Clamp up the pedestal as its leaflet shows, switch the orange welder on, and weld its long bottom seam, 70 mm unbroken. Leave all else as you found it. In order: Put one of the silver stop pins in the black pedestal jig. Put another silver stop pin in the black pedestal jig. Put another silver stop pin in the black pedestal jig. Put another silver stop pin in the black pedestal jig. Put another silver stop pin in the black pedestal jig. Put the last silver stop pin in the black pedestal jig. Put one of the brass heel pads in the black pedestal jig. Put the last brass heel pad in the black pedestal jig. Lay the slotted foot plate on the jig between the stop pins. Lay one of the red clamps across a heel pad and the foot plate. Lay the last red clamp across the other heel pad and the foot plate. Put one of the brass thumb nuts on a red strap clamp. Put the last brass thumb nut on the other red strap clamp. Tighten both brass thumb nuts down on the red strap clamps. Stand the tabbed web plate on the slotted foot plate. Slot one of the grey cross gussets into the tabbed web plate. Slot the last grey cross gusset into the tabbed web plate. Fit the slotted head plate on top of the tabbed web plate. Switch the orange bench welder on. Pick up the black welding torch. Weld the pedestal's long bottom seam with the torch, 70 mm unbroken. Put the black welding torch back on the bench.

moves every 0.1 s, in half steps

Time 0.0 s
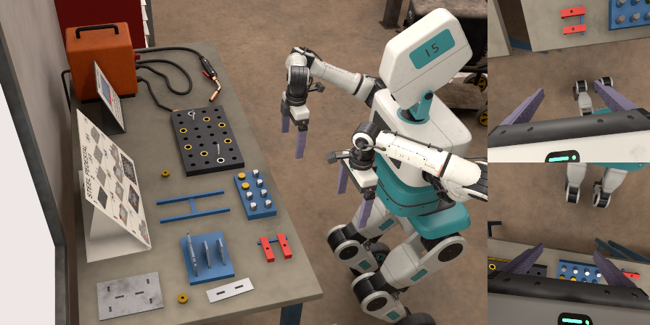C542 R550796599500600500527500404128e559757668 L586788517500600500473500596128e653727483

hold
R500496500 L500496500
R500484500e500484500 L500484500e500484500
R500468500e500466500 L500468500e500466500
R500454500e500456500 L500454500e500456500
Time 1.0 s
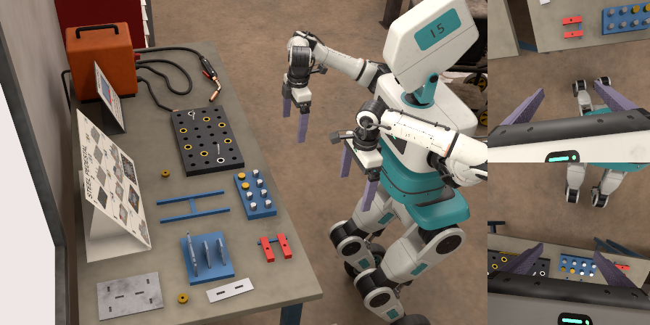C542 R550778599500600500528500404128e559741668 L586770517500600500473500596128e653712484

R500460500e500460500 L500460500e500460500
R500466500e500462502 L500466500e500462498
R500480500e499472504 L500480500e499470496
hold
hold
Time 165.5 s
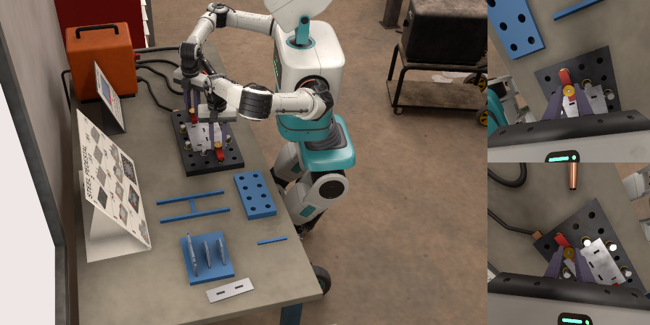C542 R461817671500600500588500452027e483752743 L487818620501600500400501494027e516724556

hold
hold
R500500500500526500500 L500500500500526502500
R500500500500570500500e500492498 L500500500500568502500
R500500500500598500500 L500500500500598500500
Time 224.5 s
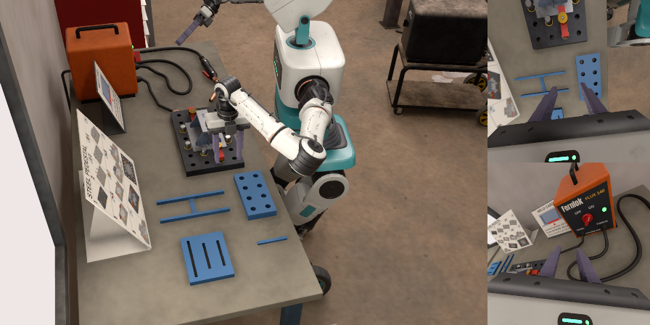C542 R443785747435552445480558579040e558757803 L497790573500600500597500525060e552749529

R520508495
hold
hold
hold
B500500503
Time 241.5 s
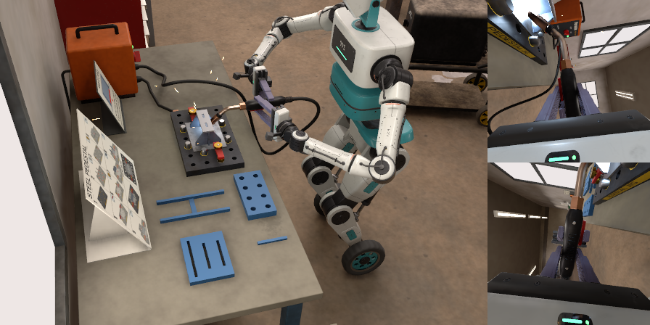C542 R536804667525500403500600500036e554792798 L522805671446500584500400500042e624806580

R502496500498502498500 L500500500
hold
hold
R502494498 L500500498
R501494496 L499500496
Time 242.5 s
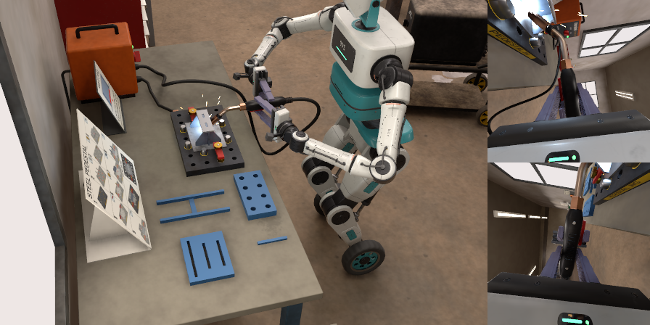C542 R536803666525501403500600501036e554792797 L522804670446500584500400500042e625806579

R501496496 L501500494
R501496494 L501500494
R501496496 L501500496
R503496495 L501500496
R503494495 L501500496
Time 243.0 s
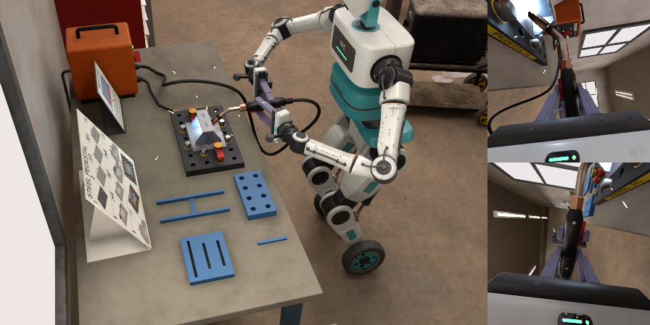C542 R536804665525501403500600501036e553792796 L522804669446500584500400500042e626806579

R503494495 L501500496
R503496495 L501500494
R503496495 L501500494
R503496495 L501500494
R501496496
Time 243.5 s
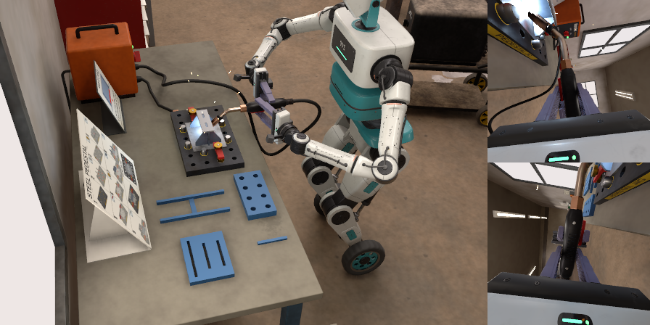C542 R536803663525501403500600501036e553793795 L522804668446500584500400500042e626805579

R501496496 L501500494
R503496495
R503496495 L501500496
R503496495 L501500496
R503496493 L501500494
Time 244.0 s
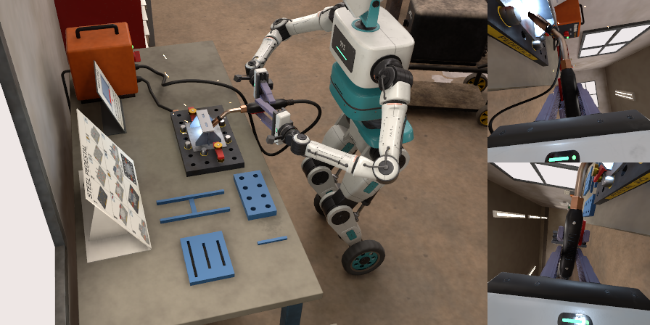C542 R537804662525501403500600501036e553793795 L522804666446500584500400500042e627805579

L501500494
R503496495 L501500496
R503494495 L501500496
R503494495 L501500496
R503494495 L501500496
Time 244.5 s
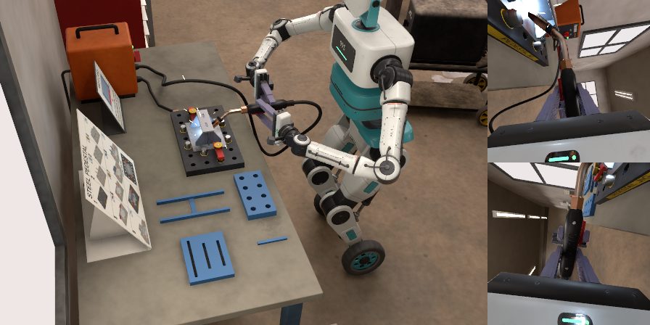C542 R537804661525501403500600501036e552793794 L523804665446500584500400500042e628805578

R503494495 L501500494
R503494495 L501500494
R501496496 L501500494
R501496496
R501496496 L501500496
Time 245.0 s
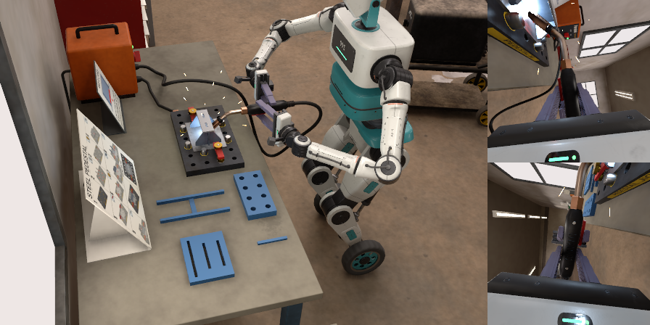C542 R537804660525501403500600501036e552793793 L523804664446500584500400500042e629805578

R503494495 L501500496
R503494495 L501500496
R503496495 L501500494
R503496493 L501500494
L501500494
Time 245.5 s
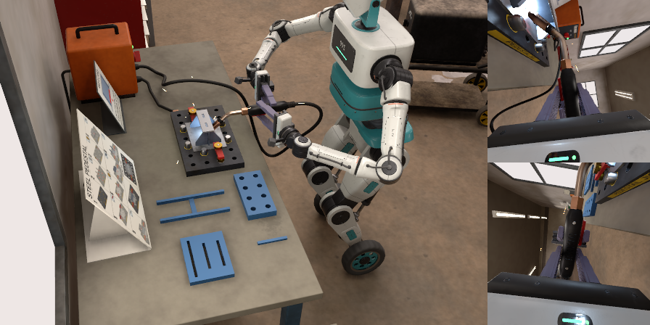C542 R538804659525501403500600501036e551794792 L523804663446500584500400500042e629805578

R503494495 L501500496
R503494495 L501500496
R503496495 L501500494
R503496495 L501500494
R501496496 L501500496
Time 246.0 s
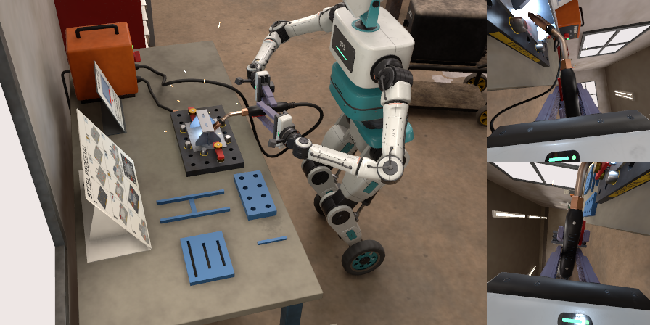C542 R538804657525501403500600501036e551794791 L524804662446500584500400500042e630804577

R501494496 L501500496
R503494495 L501500496
R503496495 L501500496
R503496495 L501500494
R503496493 L501500494
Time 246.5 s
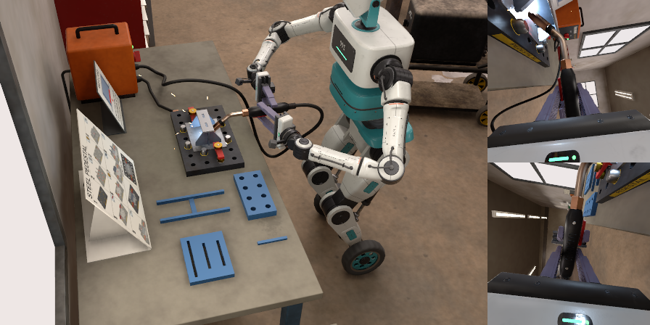C542 R538803656525501403500600501036e551794790 L524804661446500584500400500042e631804577

L501500494
R501496496 L501500496
R501494496 L501500496
R503496495 L501500496
R503496495 L501500496
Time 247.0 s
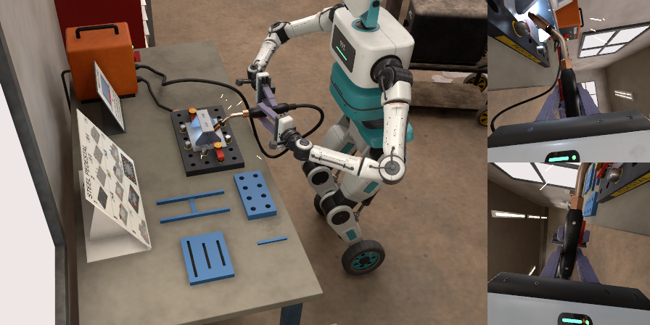C542 R539803655525501403500600501036e550794789 L524804659446500584500400500042e631804577

R503496495 L501500496
R503496495 L501500496
R503496495 L501500494
R501496494 L501500494
R501496496
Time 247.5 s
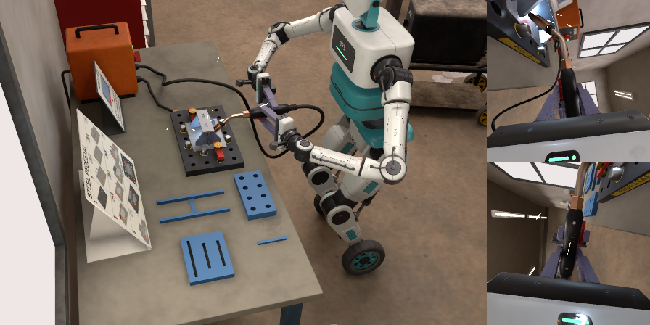C542 R539803654525501403500600501036e550794788 L525804658446500584500400500042e632804577

R503496495 L501500496
R503496495 L501500496
R503496493 L501500494
L501500494
R503494495 L501500496
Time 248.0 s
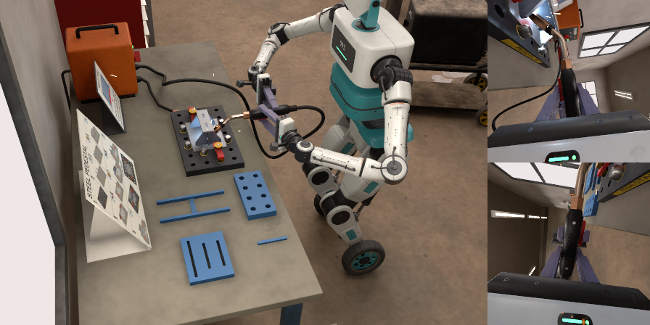C542 R539804653525501403500600501036e549795788 L525804657446500584500400500042e633804577

R501494496 L501500496
R503496495 L501500496
R503496495e499502496 L501500494
R503496495e499502496
R501496496e499504496 L501500496
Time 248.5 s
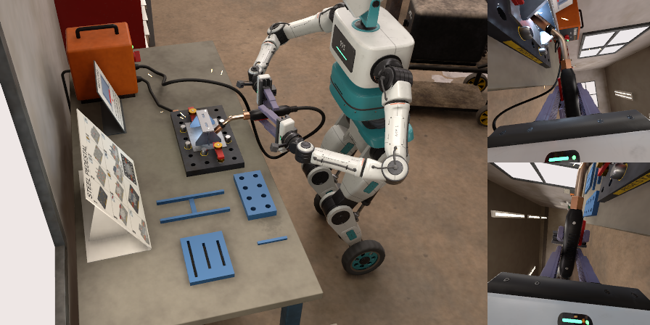C542 R539803652525501403500600501036e549794787 L525804656446500584500400500042e633803576

R503496495 L501500496
R503494495 L501500496
R503494495 L501500496
R503496495 L501500494
R503496493 L501500494
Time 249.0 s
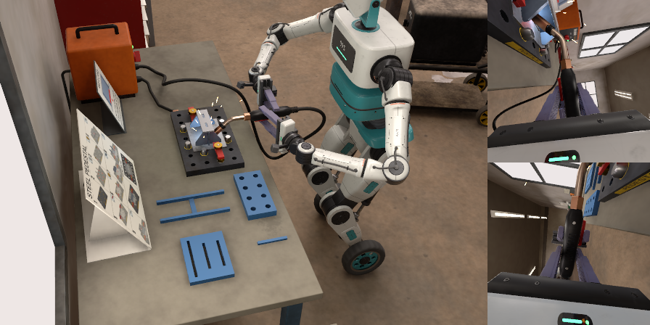C542 R540803650525501403500600501036e548794786 L526804655446500584500400500042e634803576

L501500494
R501496496 L501500496
R501494496 L501500496
R503494495 L501500496
R503494495 L501500496
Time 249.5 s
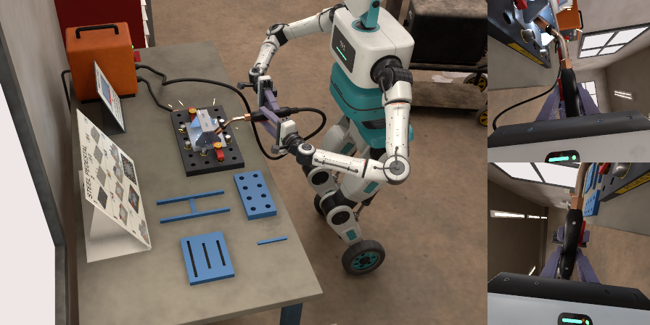C542 R540804649525501403500600501036e548794785 L526804654446500584500400500042e634803576

R503496495 L501500496
L501500496
R502496498
hold
hold
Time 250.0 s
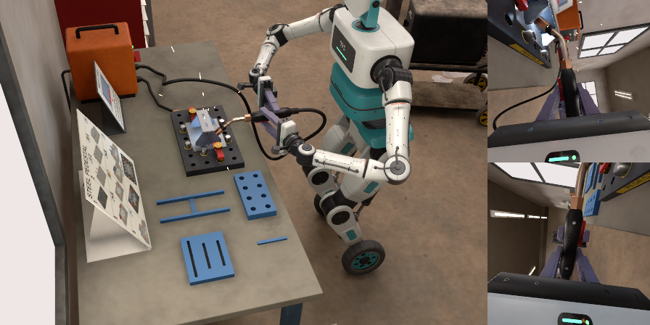C542 R540804649525501403500600501036e548795784 L526804653446500584500400500042e635803576

L500500500500500500530
hold
hold
hold
hold
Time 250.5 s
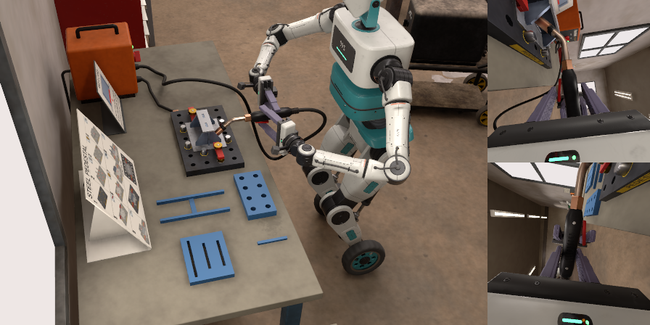C542 R540804649525501403500600501036e548795784 L526805653446500584500400500072e635803576

hold
hold
hold
L512496484
L532488455e542494496
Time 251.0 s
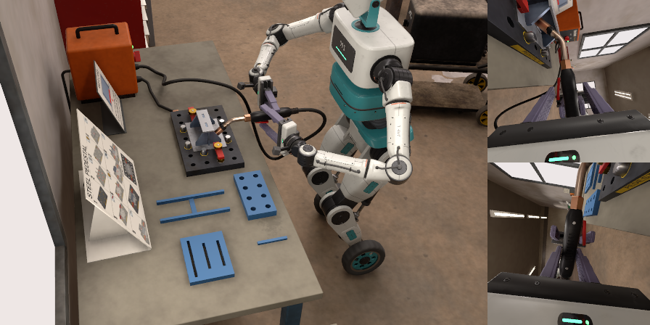C542 R540804649525501403500600501036e548794785 L528804650446500584500400500072e636802575

L542482438498500500500e553496501
L535482436496500499500e544486494
R509486505 L520486453488500498500
R524468515 L503496479475502495500
R532456526 L492500499465504495500
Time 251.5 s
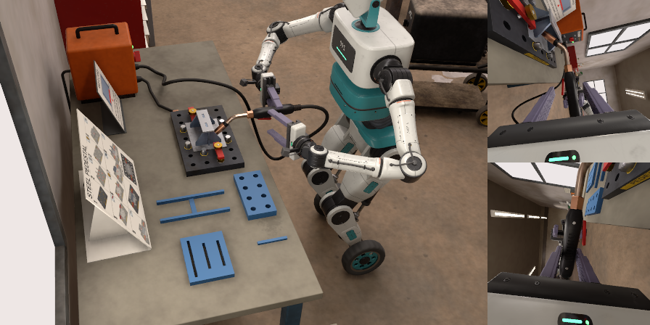C542 R544800651525501403500600501036e548793787 L533801638447513584497401514072e644795571

R529454534 L486502504463502493500
R516458544506500501500 L484502504465502493500
R504462554521500505500 L483502506465502493500
R489460568533500507500 L481502507465502493500
R479458582540500509500 L478500505463502493500
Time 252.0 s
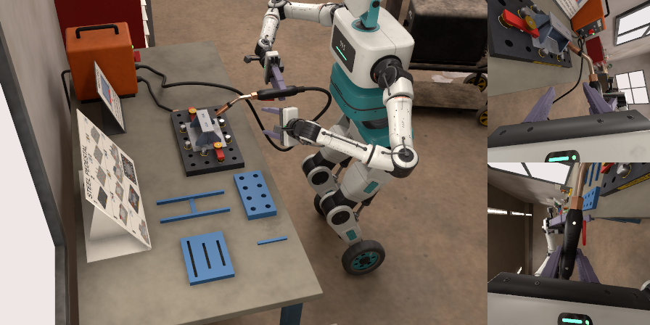C542 R546789667525522406495598521036e548771801 L528802640451544575493412547072e633785566

R472456591540502511500 L479500507463502493500
R471456593542502510500 L479500507465500495500
R469456593544502510500 L478500505465500495500
R466456592544502512500 L478500505465502493500
R468458587544500512500 L478498505465502493500
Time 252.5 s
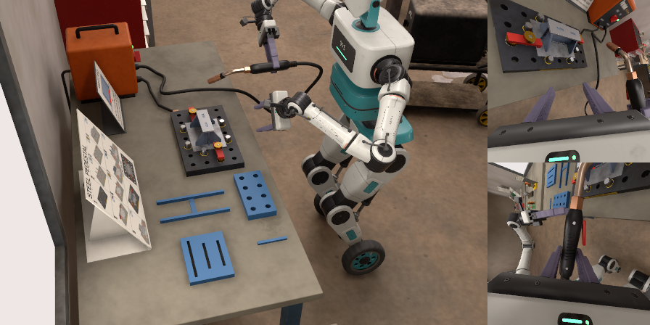C542 R539779692520561423484579559036e557746811 L522802642455570556489434574072e616781568

R469462579546500512500 L478498503463502493500
R472468571548500513500 L478498503463502493500
R472470562546500514500 L478496503465502495500
R474472558546500514500e493440465 L480496503465502495500
R473474554548500513500e492438457 L480496503465502493500
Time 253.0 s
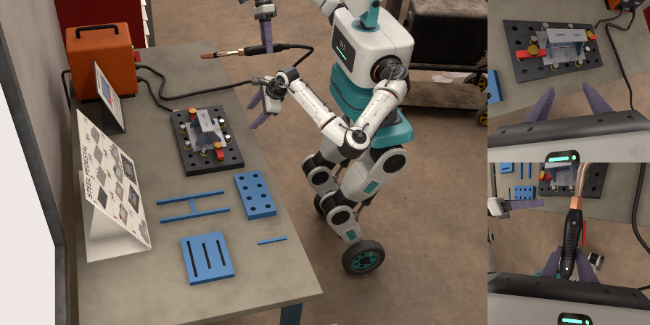C542 R532772710511590457475544586036e556731806 L516801643460587529488463592072e596774576

R475476550548498513500e491440451 L478496503465502493500e435454538
R474476548548498513500e490444447 L478496503463502493500e441448539
R474476546548498513500e492446445 L480492501463502495500
R476478544551500515500e496448440 L480492501465502495500
R474478542549498515500e498454440 L484494500473500496500
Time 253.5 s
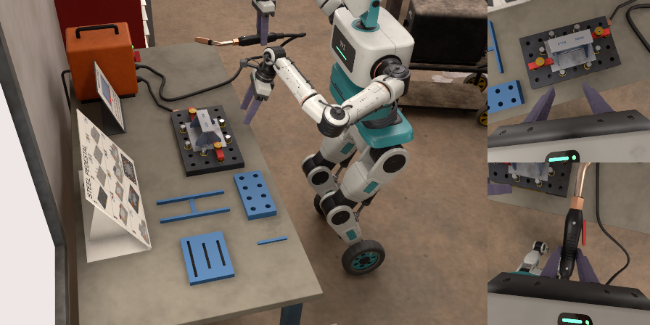C542 R526768722499600500469500595036e554717792 L510800644466594499489497599072e579762588

R471476540547494516500e500456443 L494496501488500498500
R467474539540484514500e512456456
R459476536532468512500e523458475
R452480535524460511500e521472491
R448486532522458511500e510488501 L500500502
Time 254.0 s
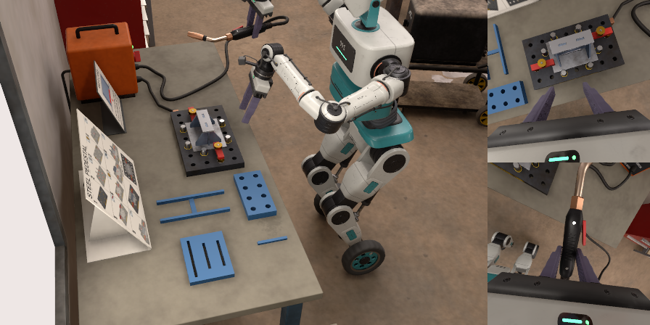C542 R516764732483596523447472580036e557708785 L509799644466594496489500599072e577761591

R449492525518458510500e501502508
R450496517511456507500e498512516
R452498515507454503500e499518524
R454500517504454501500e498522529
R454504517504454501500e498524531
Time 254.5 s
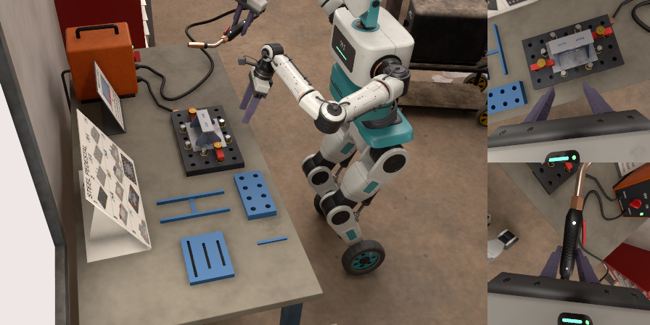C542 R503765737472595516418468547036e556713791 L509799644466594496489500599072e577761591

R454508517502454502500e500526530
R456512518502454500500e500528530
R458514520502454498500e500530528
R461520524503454495500e497530525
R461526528503454495500e495536523
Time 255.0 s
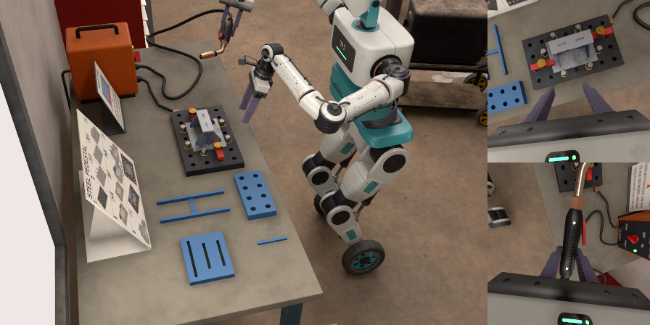C542 R491772743474596502404474506036e555722799 L509799644466594496489500599072e577761591

R464532531503454493500
R466536533503454493500
R465544535503458493500
R463554542503464492500
R462566548505472489500
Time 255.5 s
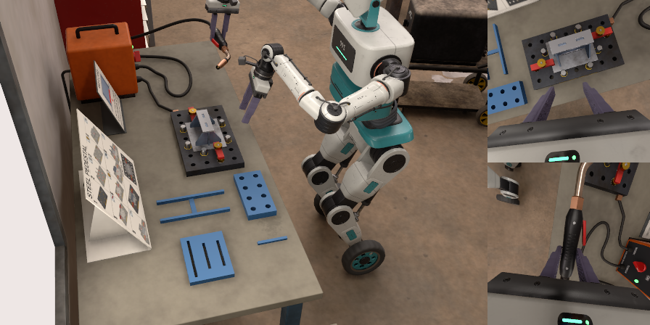C542 R481786754486599495406485468036e552731801 L509799644466594496489500599072e577761591

R463574550507480489500
R466574547507484491500
R469572541505488493500
R476568534503496493500
R482564527503504493500e486524484
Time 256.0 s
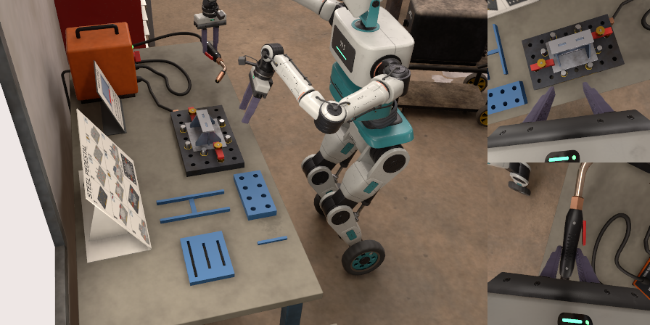C542 R473808766498600498409497459036e545741796 L509799644466594496489500599072e577761591

R485560520503508495500e488520484
R488560516503510495500e488526484
R491544511503506495500e492520485
R497518507e497510494
Re503500504
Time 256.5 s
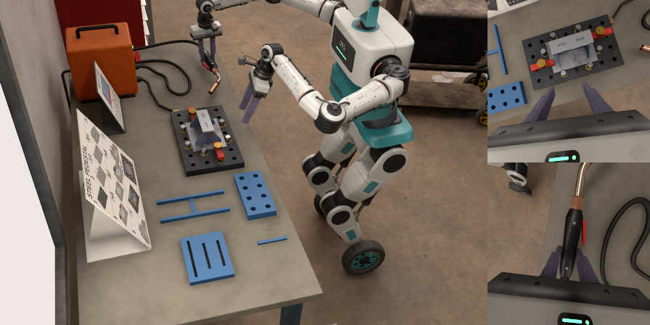C542 R471820770502600502407502465036e541746791 L509799644466594496489500599072e577761591

R502492500498500502500
R500492498
hold
R500494498498498500500
R502498500
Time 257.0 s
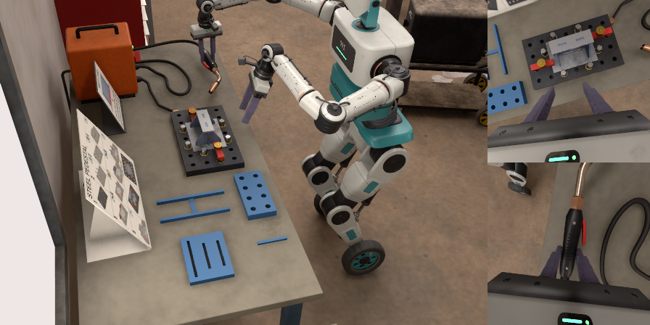C542 R471820770501600501407502464036e541746792 L509799644466594496489500599072e577761591

R502514500
R500532500
R500534498
R500528498
R500522498
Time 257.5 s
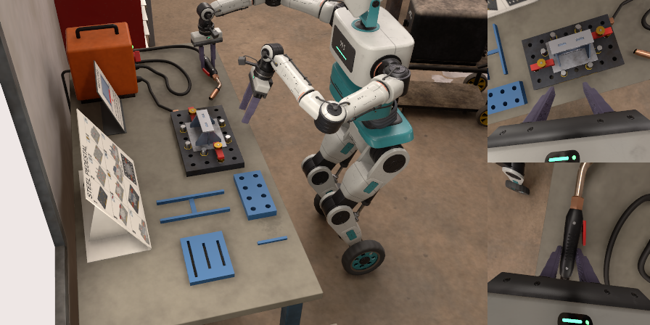C542 R471828770501600501407501464036e541750792 L509799644466594496489500599072e577761591

R500518500
R500508500
R502498500498498500500
R502496500498498500500
hold
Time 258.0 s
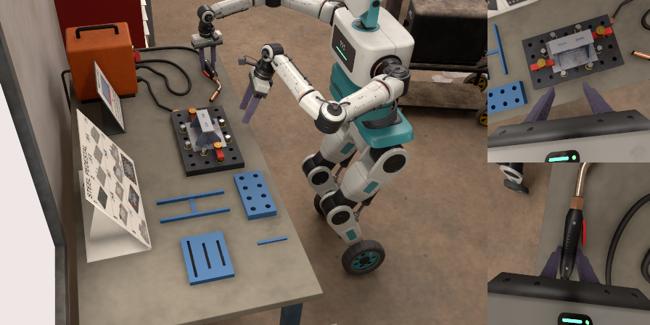C542 R471831770501600500407501464036e541751792 L509799644466594496489500599072e577761591

R500500498500500500520
hold
hold
hold
hold
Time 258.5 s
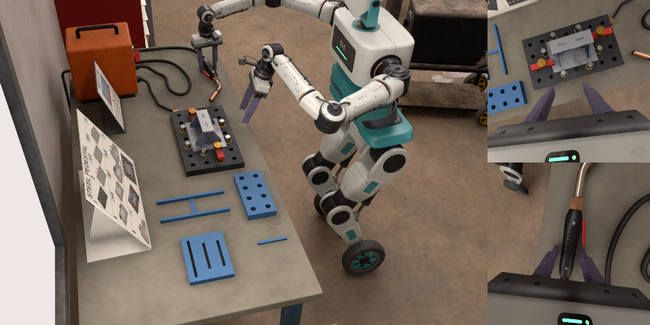C542 R471831769501600500407501464056e541751792 L509799644466594496489500599072e577761591

R502500502
R502496502
R500476502
R500454500
R502442500e502470500
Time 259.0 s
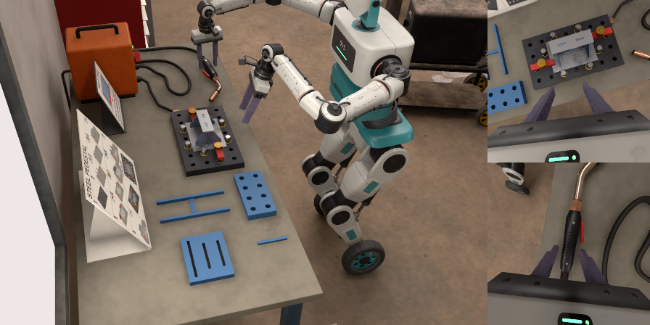C542 R471824769501600500407501464056e541749792 L509799644466594496489500599072e577761591

R504440501e506466501
R510428503
R517416506
R519412505
R519418505
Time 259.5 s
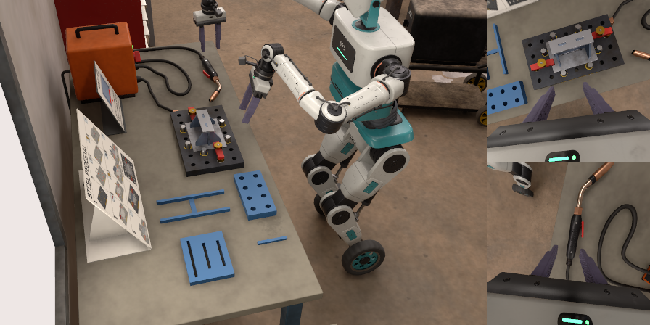C542 R475802770500600500407500464056e545740795 L509799644466594496489500599072e577761591

R513450504
R504484501
hold
R500502500
hold
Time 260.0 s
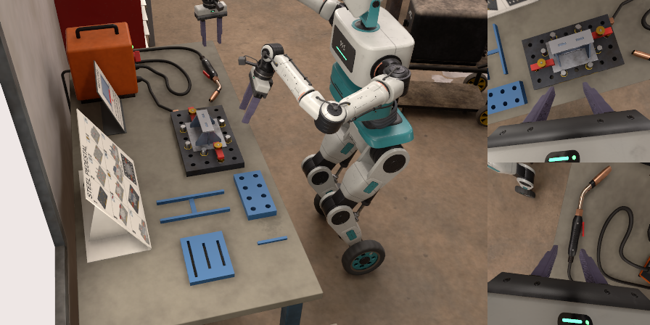C542 R476798771501600500407501464056e546737795 L509799644466594496489500599072e577761591

hold
hold
hold
hold
hold
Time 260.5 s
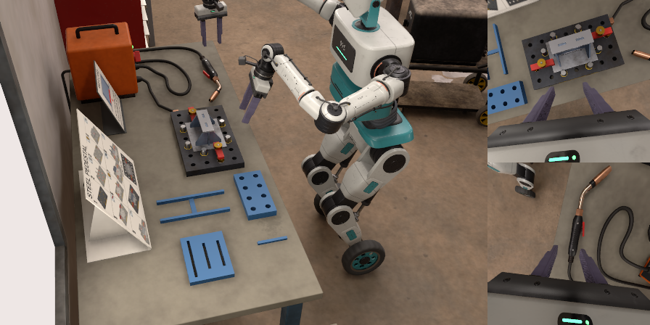C542 R476798771501600501407501464056e546737795 L509799644466594496489500599072e577761591

hold
hold
hold
hold
hold
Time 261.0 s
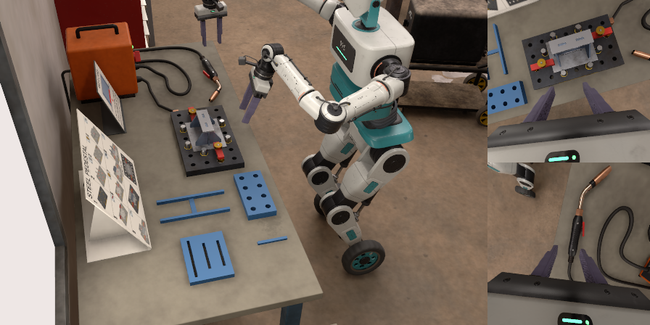C542 R476798771501600501407501464056e546737795 L509799644466594496489500599072e577761591

done
